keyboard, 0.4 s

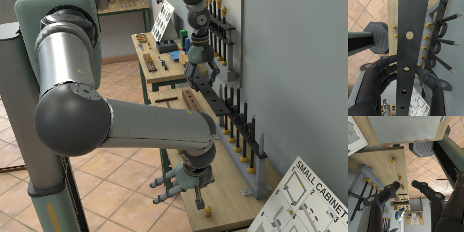R -3 621 723, -9 86 50, -98 0 -19, 24, tips 0 -22 145, 23 102 129, 0 20 147, -23 103 129. L 62 479 1106, 1 100 0, 98 -1 20, 36, tips 0 28 145, 23 -25 147, 0 -25 147, -23 -25 147. Base. Camera 1618, -4 48 88, 100 8 0

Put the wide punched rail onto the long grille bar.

R> x1 L> d3 r6 s10 x15
